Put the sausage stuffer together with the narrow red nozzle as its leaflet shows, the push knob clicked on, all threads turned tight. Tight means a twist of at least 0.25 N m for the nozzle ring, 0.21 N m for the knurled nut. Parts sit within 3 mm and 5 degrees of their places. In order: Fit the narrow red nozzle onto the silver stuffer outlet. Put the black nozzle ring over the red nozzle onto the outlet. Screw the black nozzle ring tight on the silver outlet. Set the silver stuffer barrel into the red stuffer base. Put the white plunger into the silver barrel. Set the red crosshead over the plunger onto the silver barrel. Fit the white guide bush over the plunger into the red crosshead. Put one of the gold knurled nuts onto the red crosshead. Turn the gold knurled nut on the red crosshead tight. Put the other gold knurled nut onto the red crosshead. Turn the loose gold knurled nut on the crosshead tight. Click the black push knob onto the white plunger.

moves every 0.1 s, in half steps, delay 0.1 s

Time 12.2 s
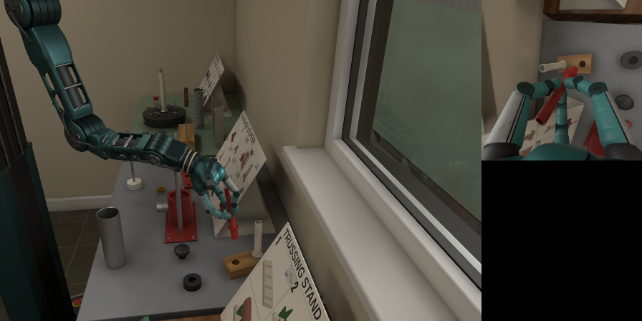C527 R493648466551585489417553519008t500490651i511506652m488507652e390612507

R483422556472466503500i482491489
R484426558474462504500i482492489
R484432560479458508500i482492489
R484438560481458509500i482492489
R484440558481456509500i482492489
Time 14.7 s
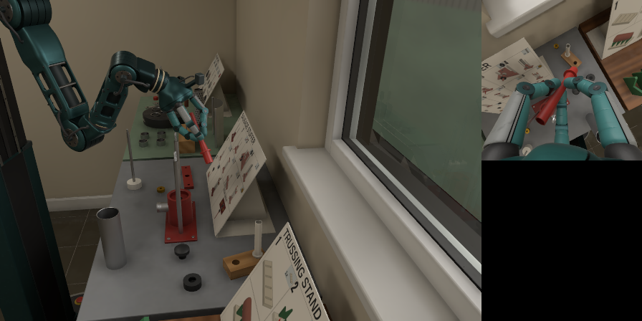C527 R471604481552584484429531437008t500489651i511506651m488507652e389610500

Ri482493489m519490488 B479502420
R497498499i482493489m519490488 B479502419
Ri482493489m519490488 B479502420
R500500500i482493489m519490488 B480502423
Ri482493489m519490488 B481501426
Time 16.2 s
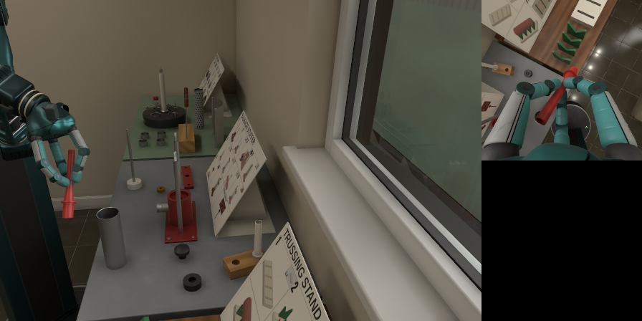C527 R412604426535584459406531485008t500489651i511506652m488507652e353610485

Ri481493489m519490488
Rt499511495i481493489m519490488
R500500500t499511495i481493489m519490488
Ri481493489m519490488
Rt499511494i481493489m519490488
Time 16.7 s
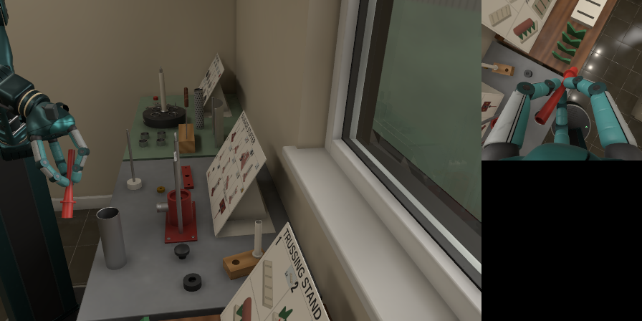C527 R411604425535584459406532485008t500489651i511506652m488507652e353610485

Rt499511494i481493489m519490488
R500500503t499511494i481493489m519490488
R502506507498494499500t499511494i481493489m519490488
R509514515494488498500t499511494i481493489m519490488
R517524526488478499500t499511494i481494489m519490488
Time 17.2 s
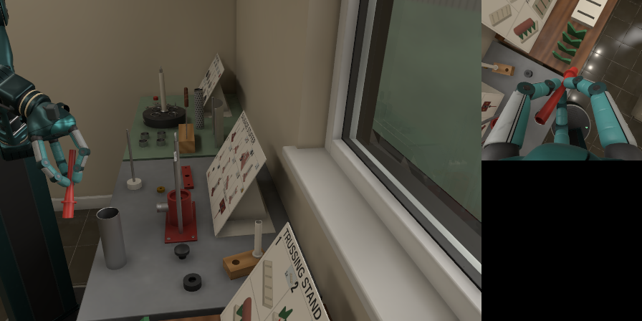C527 R412604426536584459407532484008t500489651i511506652m488507652e353610485

R525532540486470499500t499511494i481494489m519490488
R527534549484462500500t499511494i481494489m519490488
R527530557483458502500t499511494i481494489m519490488
R525524563483454505500t499511494i481494489m519490488
R520518565485454506500t499511494i481494489m519490488
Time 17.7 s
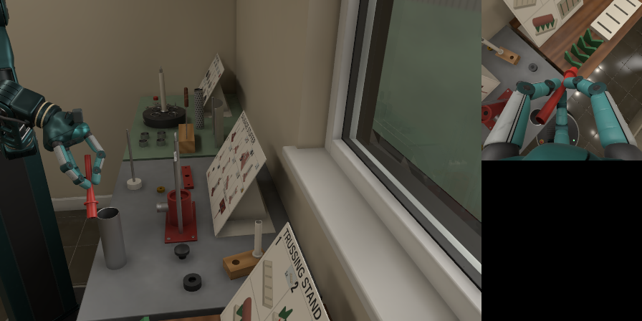C527 R418611436547579460415528455008t500489651i511506652m488507652e349613494

R516514566483454505500i481494489m519490488
R510512569482452504500i481494489m519490488
R506514573482452504500i481494489m519490488
R501516572482452501500i481494489m519490488
R497524574482452501500i481494489m519490488
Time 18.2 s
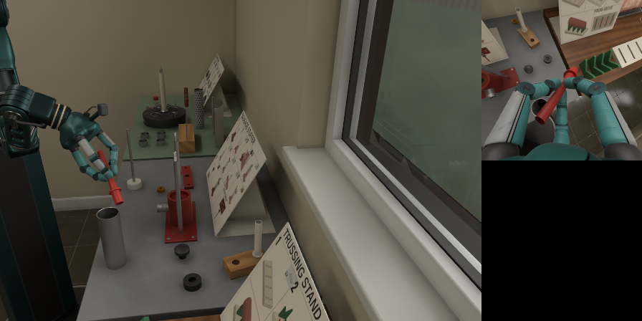C527 R422615452557576468437516424008t500489651i511506652m488507652e347615500

R493530573482454501500i481494489m519490488
R489540575483454499500i481494489m519490488
R485550574482454496500i481494489m519490488
R483562573483454492500i481494489m519490488
R481568569484456488500t499511495i481494489m519490488
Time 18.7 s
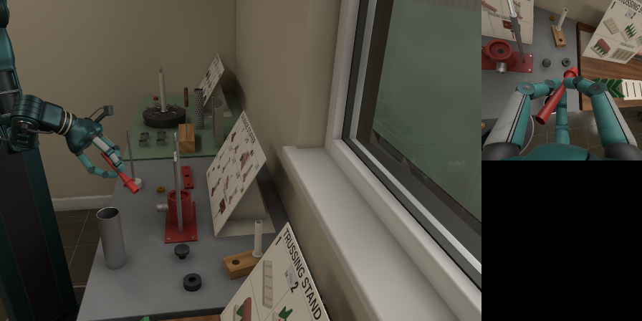C527 R420624474569570484478499402008t500489651i511506652m488507652e340616510

R480574568485458483500t499511495i481494489m519490488
R479580562488460480500i481494489m519490488
R479584560489462479500t499511494i481494489m520490488
R478588554490464477500t499511494i481494489m520490488
R478592551490468477500t499511494i481494489m520490488
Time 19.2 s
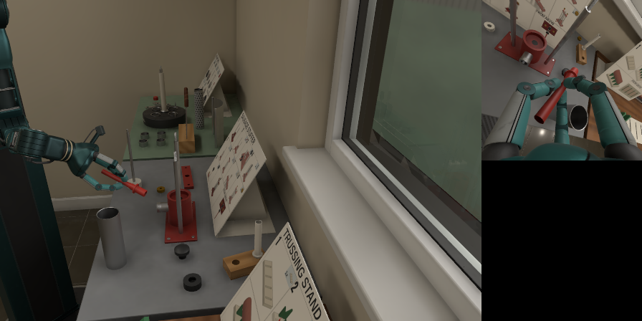C527 R416641490581559502510489401008t500489652i511506652m488507652e329615523

R479594550491470475500t499511494i481494489m520490487
R479596550493470477500t499511494i481494489m520490487
R480594545495472478500t499511494i481494489m520490487
R482588539495476481500t499511494i481494489m520490487
R485574532494480485500t499510494i481494488m520490487
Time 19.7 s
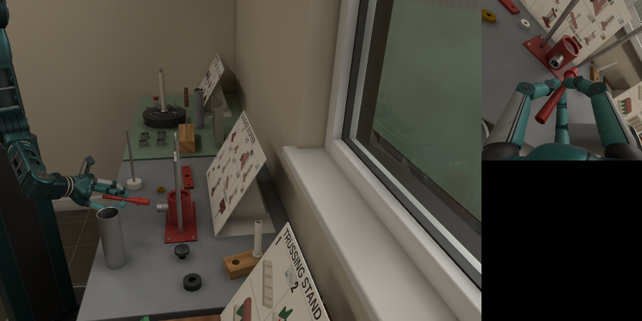C527 R410667505589540524535476409008t500489652i511506652m488507652e329615524

R489554524495486491500t499510494i481494488m520490487
R493532515497492495500t499511495i481494489m520490488
R497516508500496497500t499511495i481495490m519490488
Rt499511495i481495490m519490488
Rt499511494i481494489m520490487
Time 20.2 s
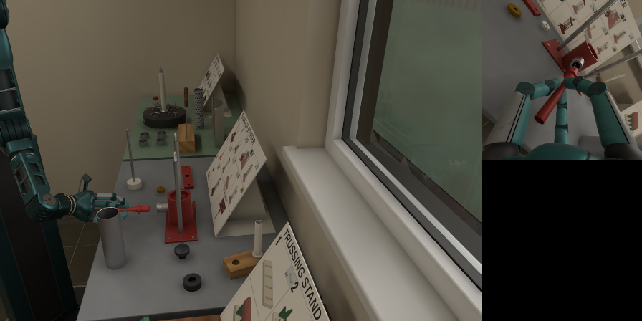C527 R408679511589532532542470414008t500489652i511506651m488507652e332616519

R500500500500500503500t499511494i481494489m520490487
R500500500t499511494i481494489m520490487
Rt499511494i481494489m519490488
Rt499510494i481494489m519490488
Rt499510494i481495489m519490488
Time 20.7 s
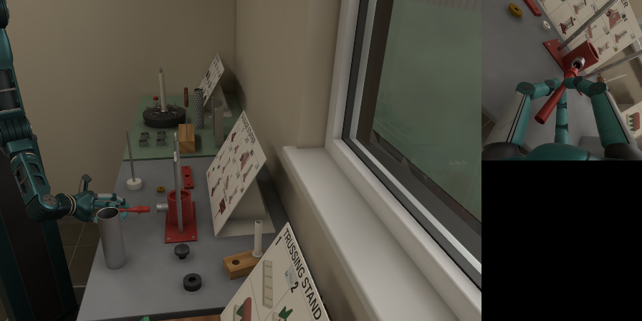C527 R407680511589533533542470414008t500489652i511506652m488507652e332616519

Rt499510494i481495489m520490487
R506500499498498499500t499511495i481495489m520490487
R512498501500496497500t499511495i481495489m519490488
R520498500500496497500t499510495i481495489m519490488
R524498501501496498500t499511494i481495489
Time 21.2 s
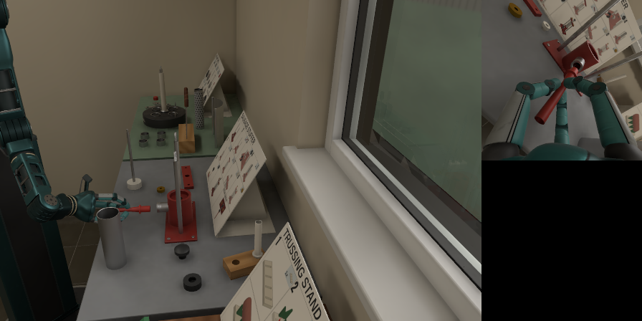C527 R409679511589532534543470415008t500489651i511506651m488507652e333616518

R526500503t499511494i481495489m520490487
R522500505t499511494i481495489m520490487
R519500502t499510495i481495490m519490488
R516500502t499510495i481495489m519490488
R512500501t499510495i481495490m519490488
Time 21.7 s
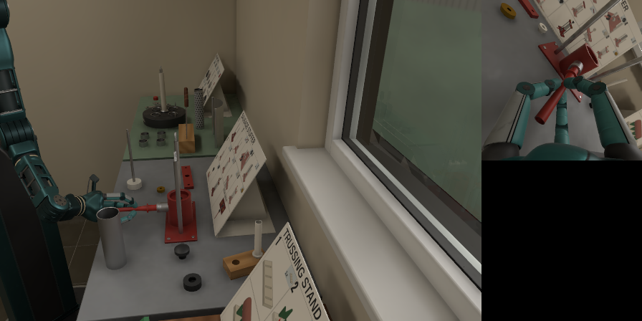C527 R414679512588531535545470416008t500489651i511506651m488507652e335616515

R507498501t499510494i481495489m519490487
Rt499510494i481495489m520490487
R503500500t499510494i481495489m519490487
Rt499510495i481495489m519490488
R500500500t499510495i481495489m519490488
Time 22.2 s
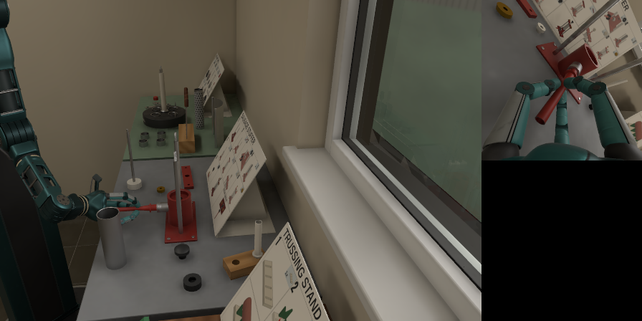C527 R416679512588531535545470416008t500489651i511506651m488507651e336616514

Rt499510495i481495489m519490488
R503500500t499511495i481495489m519490488
R507500501t499511495i481495489m519490488
R512500501t499511495i481495490m519490488
R516500502t499510495i481495490m519490488
R516500502t499510495i481495490m519490488
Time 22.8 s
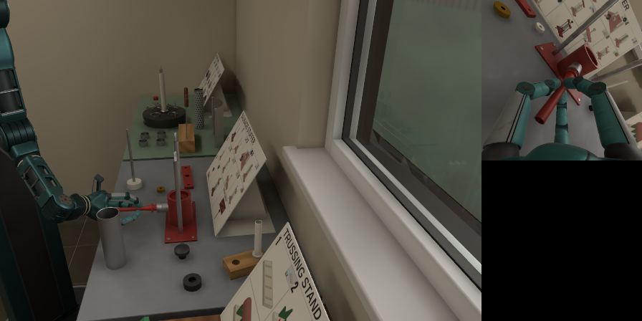C527 R418679512588531535545470416008t500489651i511506651m488507651e337616513

R514500501t499510494i481495489m519490488
R512500501t499511494i481495489m519490488
Rt499510495i481495489m519490488
Rt499510495i481495489m519490488
Rt499510495i481495489m519490488
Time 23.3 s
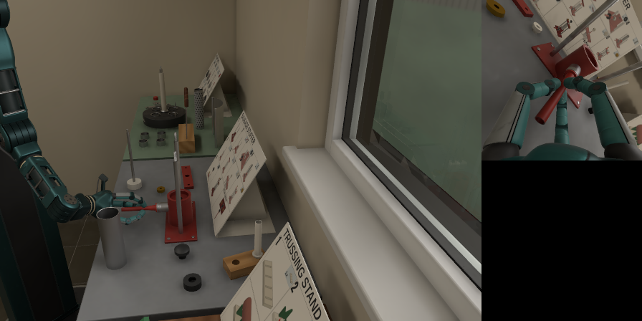C527 R421679512588531535545470416008t500489651i511506651m488507651e338616512

Rt499510495i481495490m519490488
Rt499510495i481495490m519490488
Rt499507496i487496493m514493492
Rt500502499i496499498m504498498
Rt500499500i501500500m499500500
Rt500499500i501501500
Rt500498500i501501500m499501500
Rt500498500i502501500m499501500
Rt500493500i506503500m495503500
Rt500490500i507504500m492504500
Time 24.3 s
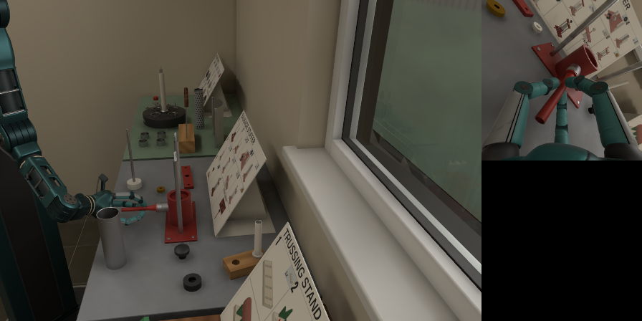C527 R421679512588531535545470416013t500486652i513508652m486508652e338616512

Rm494504500
Rt500495501i504502501
hold
hold
hold
R500492500t500497500i503502500m497502501
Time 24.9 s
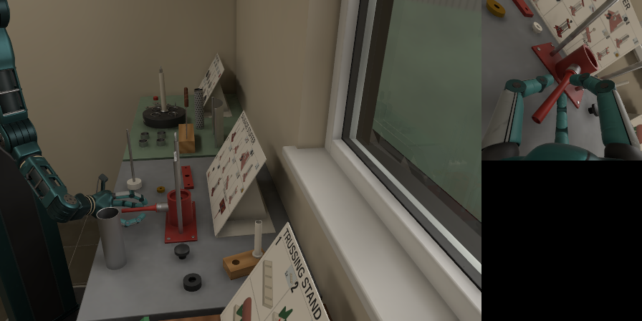C527 R421679512588531535545470416031t500476653i521512653m479512652e338616512

R498484499t500491500i508505500m492504501
R494470495t500486500i512507500m488507500
R491456493498500499500t500483500i515509500m485508500
R490440490494500498500t500484500i515508500m486508500
R493426487490500497500
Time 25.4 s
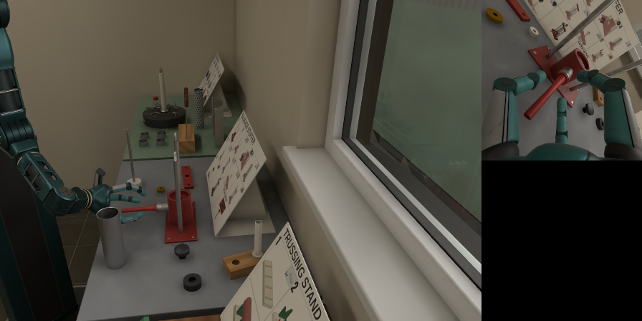C527 R420674511588531535545469416058t500462653i532518653m468518653e335616515

R496412482485502496500
R499406479482504496500
R500402477478504495500
R501400476475504493500
R502400471472504493500
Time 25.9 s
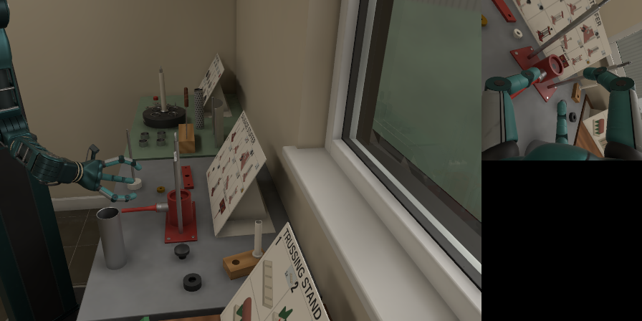C527 R419649506590535528542455421079t500452653i542524653m459524653e328615522

R502402468471506492500
R501406463466508491500
R502412458463510492500
R503422451461514492500
R502434446459516491500
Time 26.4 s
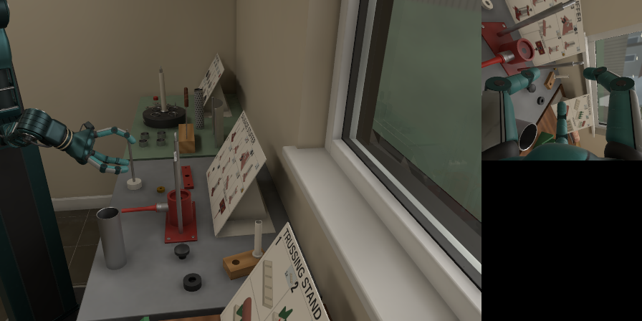C527 R419627497593535513535433434079t500452653i542524653m459524653e328615523

R503450441457518489500
R502468436457518489500
R503486431459520491500
R503496426463520492500
R503498421468518492500
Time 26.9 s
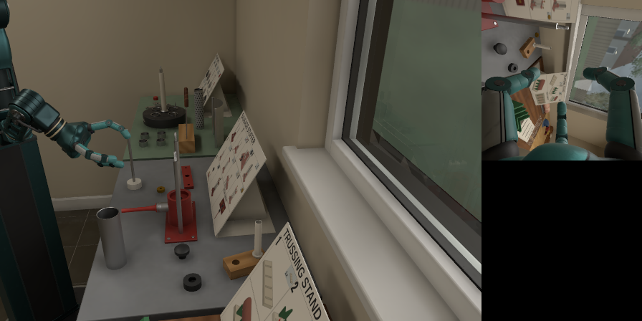C527 R420615479595526484519410462079t500452653i542524653m459524653e328615522

R503498418472516493500
R503490426481512495500
R503484438487510497500
R501482457491506498500
R500486474
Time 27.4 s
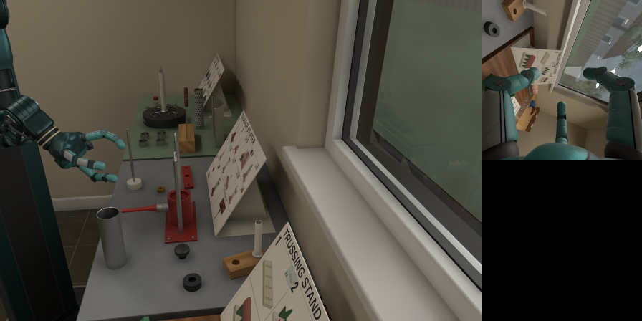C527 R421612460594518470511403478079t500452653i542524653m459524653e332616520

R500492490
hold
R500500500
hold
B500500501
B500500510
B500500526
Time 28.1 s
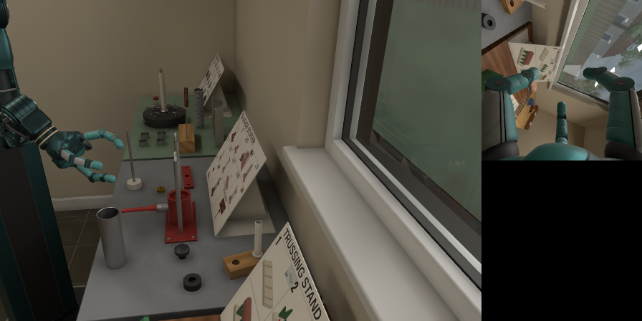C527 R421611458594517469511403479079t500452653i542524653m459524653e333616518

R502500501 B500500545
R503500503 B500500559
B500500566
B500500567
B500500562
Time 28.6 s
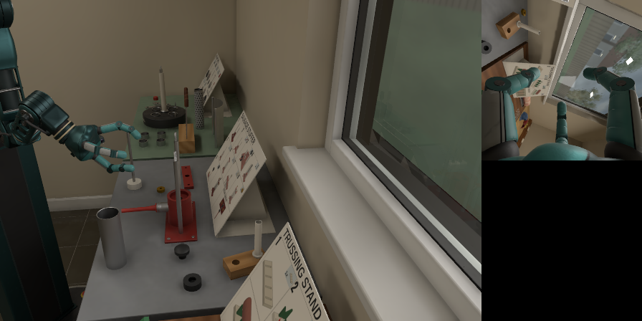C527 R430611475597517485514403481079t500452653i542524653m459524653e335616520

B500500550
B500500533
B501500514
R498500497 B507500492
B519499470
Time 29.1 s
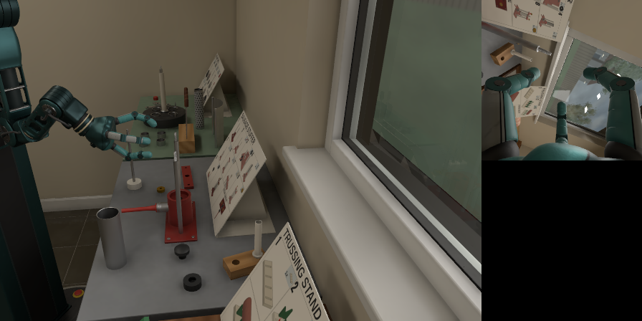C527 R437611492599517499517403483079t500452653i542524653m459524653e336616522

B531499452
R510504493 B538498443
B538498442
R505502496500502500500 B532498451
B521499470
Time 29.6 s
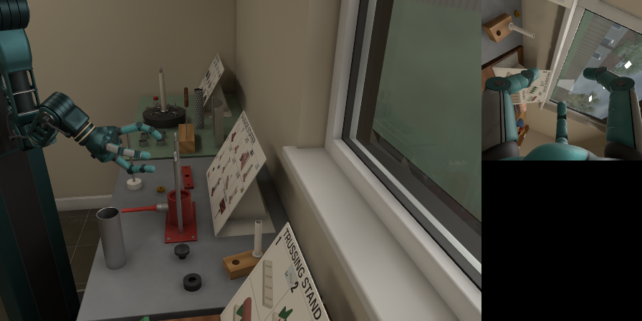C527 R444611467597517484514403481079t500452653i542524653m459524653e348616513

hold
hold
R495496509
hold
hold
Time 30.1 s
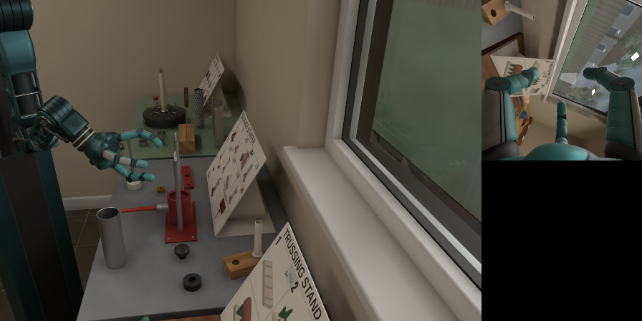C527 R444611460596517478512403481079t500452653i542524653m459524653e352616510

hold
hold
R496498501500498500500
hold
hold
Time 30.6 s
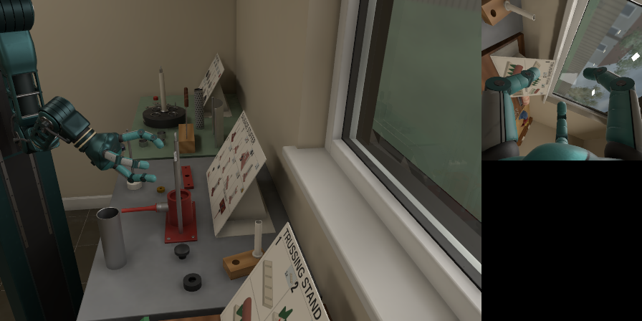C527 R445611459596517478513403480079t500452653i542524653m459524653e352616510

R504506496500500506500
R508516491503502511500
R515530487505504521500
R521542481506504531500
R525554477505504541500
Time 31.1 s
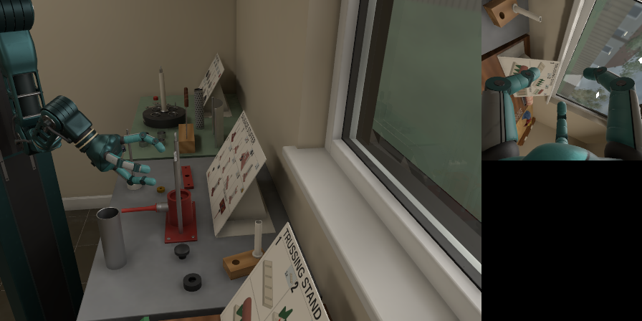C527 R446614458594525478520404479079t500452653i542524653m459524653e355616507

R529566473506504545500
R534576471505504544500
R535582473502502538500
R532586475500500531500
R529588478500498525500
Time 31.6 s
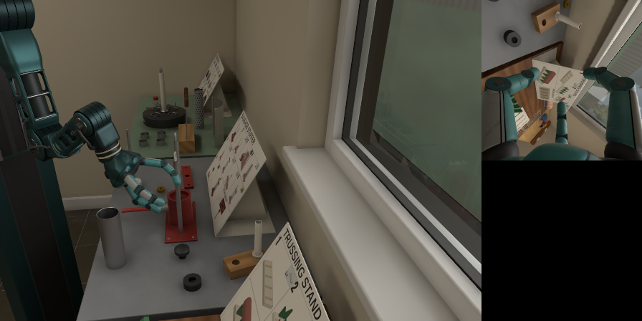C527 R454633451579557477551418474079t500452653i542524653m459524653e370614495

R527590481499494521500
R524592484497492520500
R521592487497488517500
R518590490499486516500
R511582494500484514500
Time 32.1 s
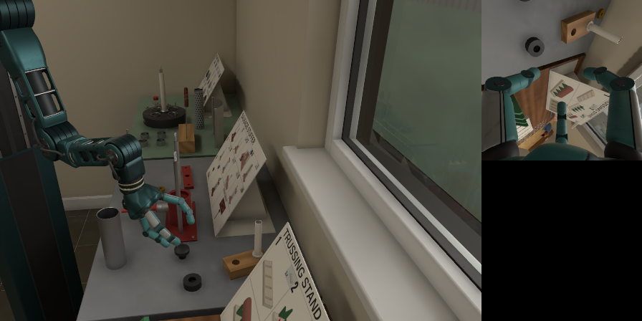C527 R460657446568571481568429479079t500452653i542524653m459524653e379612490

R507568498502484513500
R503548500502486510500
R500530500502490507500
R500514500
hold
